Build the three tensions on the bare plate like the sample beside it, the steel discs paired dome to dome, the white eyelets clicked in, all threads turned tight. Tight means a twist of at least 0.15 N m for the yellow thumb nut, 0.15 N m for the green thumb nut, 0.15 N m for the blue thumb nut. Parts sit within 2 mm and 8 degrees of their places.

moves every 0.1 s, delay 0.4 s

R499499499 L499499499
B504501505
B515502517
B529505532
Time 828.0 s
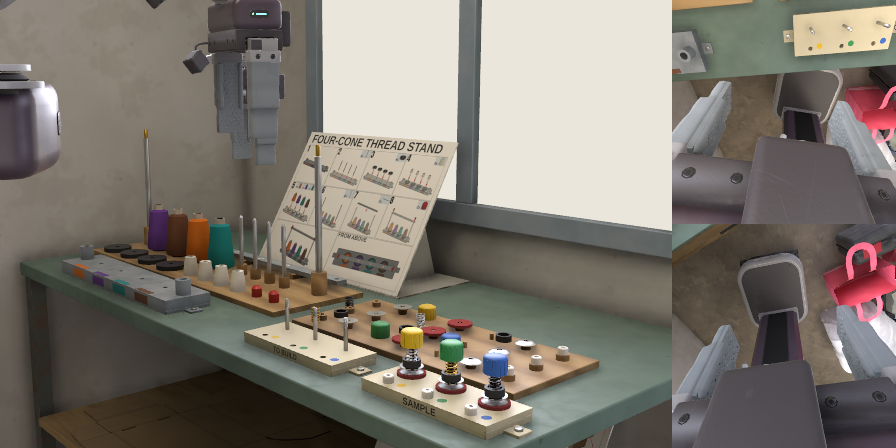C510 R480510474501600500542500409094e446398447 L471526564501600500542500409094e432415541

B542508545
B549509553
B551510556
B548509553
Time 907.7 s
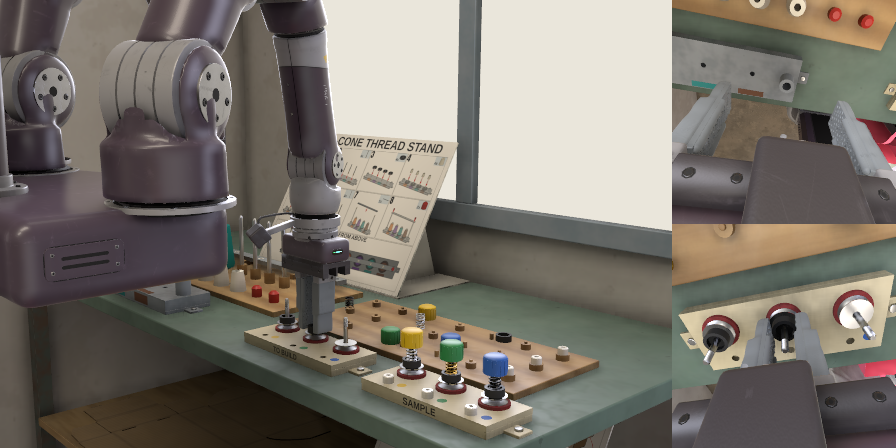C510 R495584545500600500564500423035e484462520 L443547612500600501565500424094e420437572

R501487499
R506477499500501500500
R515471499500503500503
R530479500500508500500
R543492500499513500500
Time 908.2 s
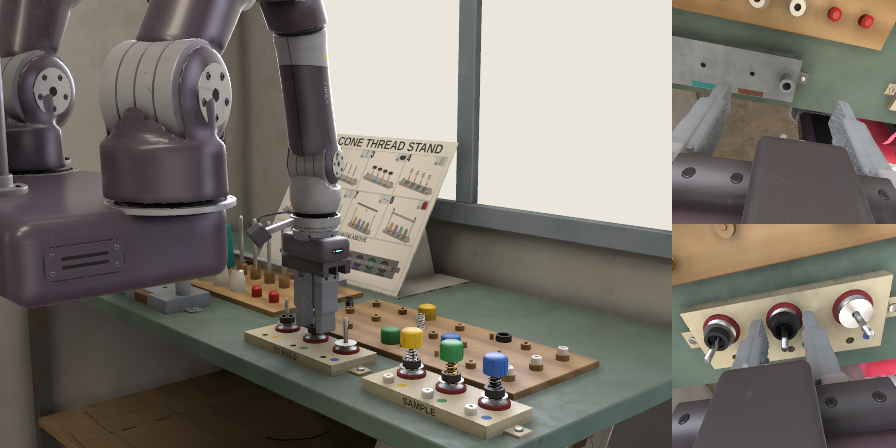C510 R495583545500600501564501423035e484461520 L443547612500600501565500424094e420437572

R550500502499516500500
R552502502500517500500
R551502501500517499500
R550502501500516499500
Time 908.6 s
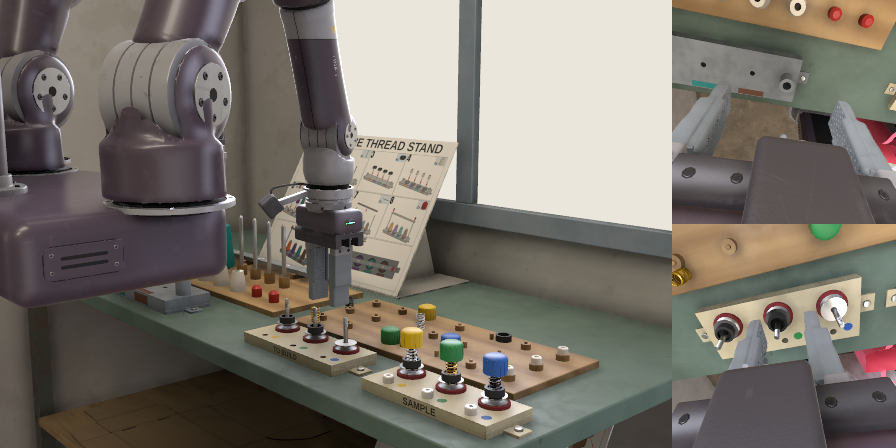C510 R502573545500600501560501420038e487454515 L443547612500600501565500424094e420437572

R550502501500516499500
R551503501500516499500
R552503501500516499500
R551503501500516499500
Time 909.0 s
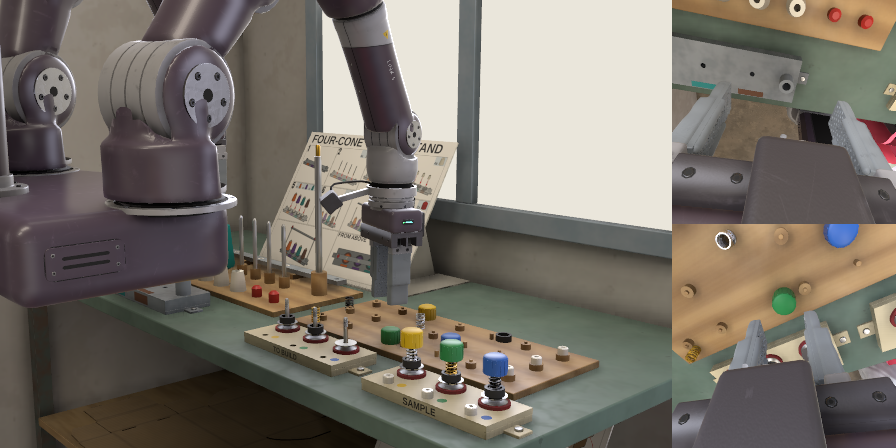C510 R524574546499600500539501408038e499460513 L443547613500600501565500424094e420437572

R546506501500516499500
R539510501500516499500
R524513501501516499500
R510513500501515499500
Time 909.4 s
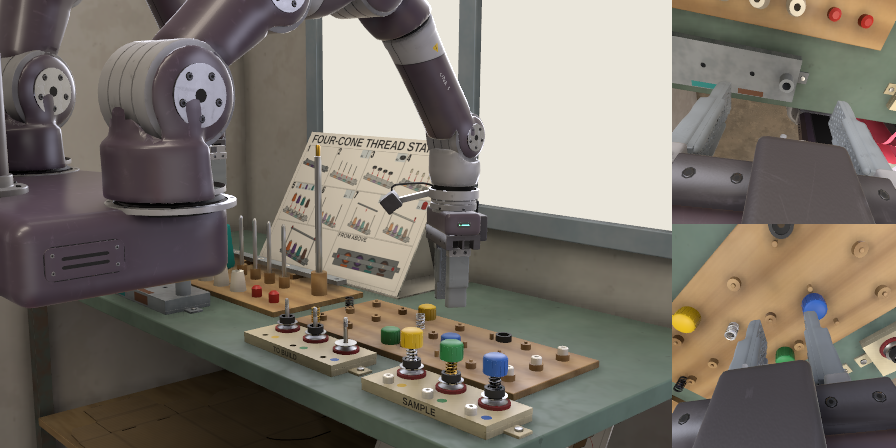C510 R543575546499600500519500402038e510468512 L443547612500600501565500424094e420437572

R502507500500510499500
hold
hold
hold
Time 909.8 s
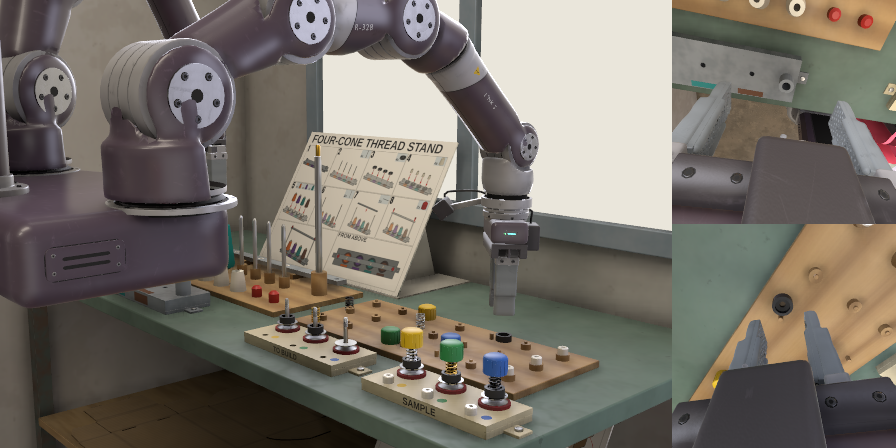C510 R562578547499600500492500400038e518480511 L443547612500600501565500424094e420437572

R500504499
R499508499
R499512499
R499515499
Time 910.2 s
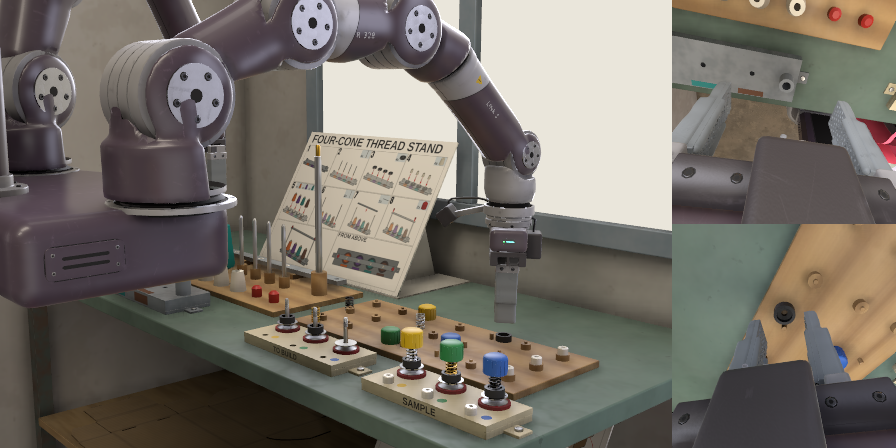C510 R562580547500600500483500401038e519482511 L443547612500600501565500424094e420437572

R499513499
R499508499
R499503499
hold
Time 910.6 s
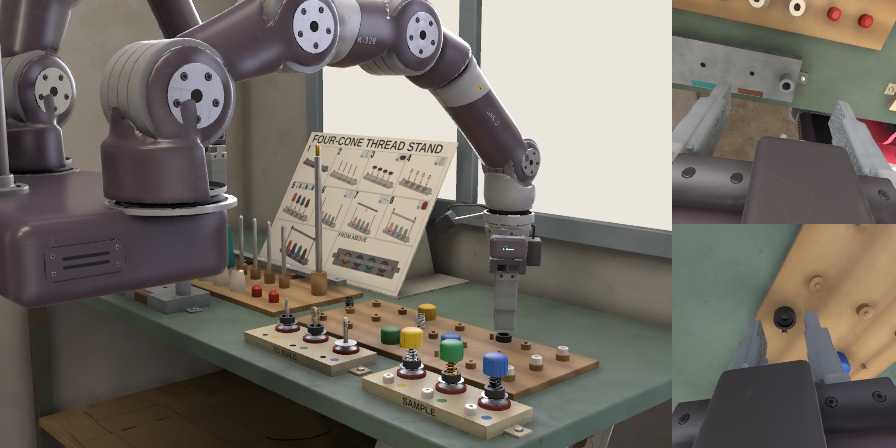C510 R562584547500600500483500401038e519485511 L443547612500600501565500424094e420437572

hold
R500499500500500500462
hold
hold
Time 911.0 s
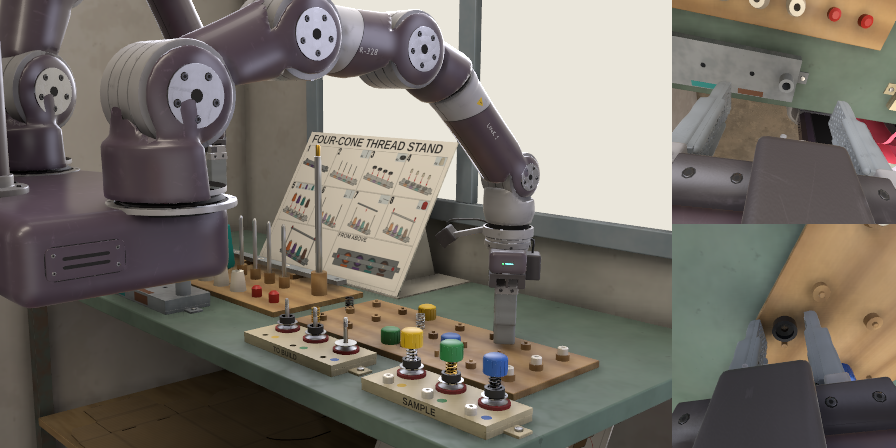C510 R562588547500600500483500401038e520488512 L443547612500600501565500424094e420437572

hold
R499498499
R499493499
R497488498
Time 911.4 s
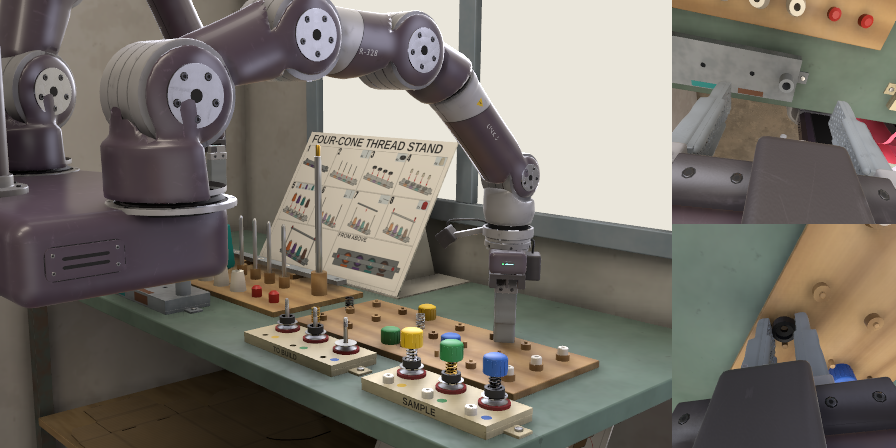C510 R562588547500600500483500401021e520488512 L443547612500600501565500424094e420437572

R487482495500499500500
R475479492500497500500
R463482489500495500500
R455487487500494500500
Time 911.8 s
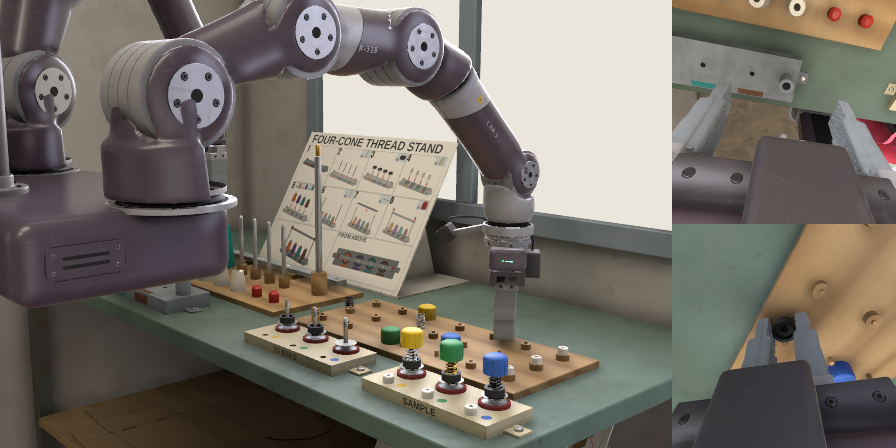C510 R562587547500600500483500401021e519487512 L443547612500600501565500424094e420437572

R452489486499493501500
R451490486499493501500
R452490487500493501500
R451490486500493501500
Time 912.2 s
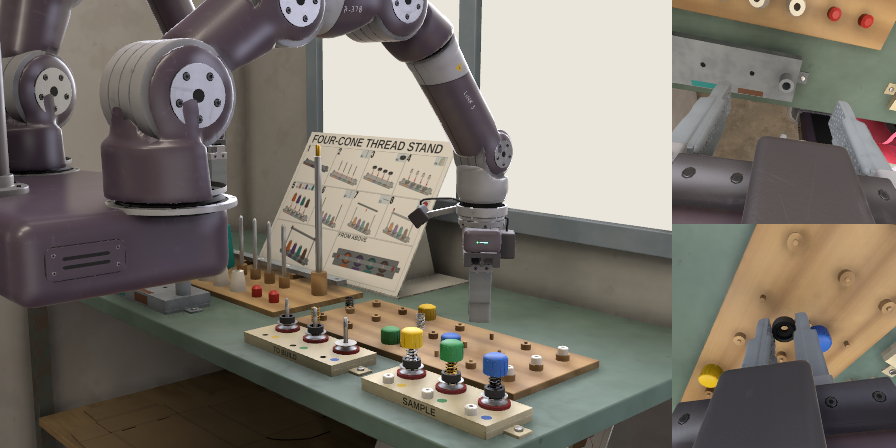C510 R550579544501600501489501401021e514474511 L443547612500600501565500424094e420437572

R451490485499493501500
R452491486499493501500
R455493487500492501500
R461495489500492501500
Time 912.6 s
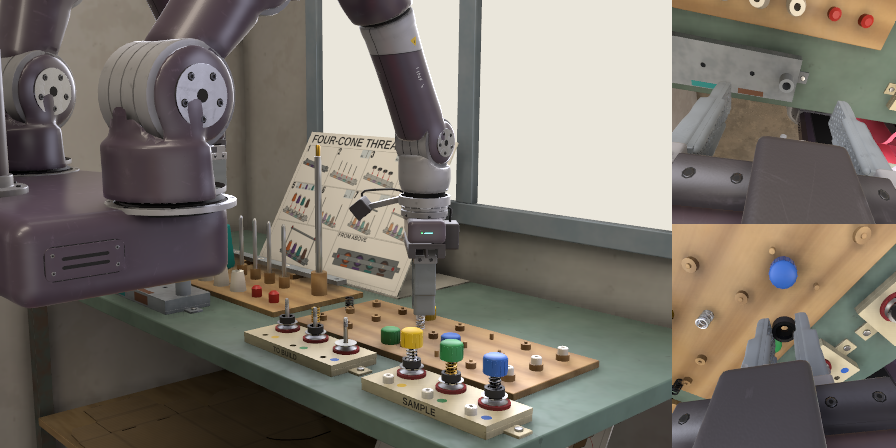C510 R530575539501600501499501400021e504461509 L443547612500600500565500424094e420437572

R474501492500493501500
R486506495499494500500
R495505498500496500500
hold
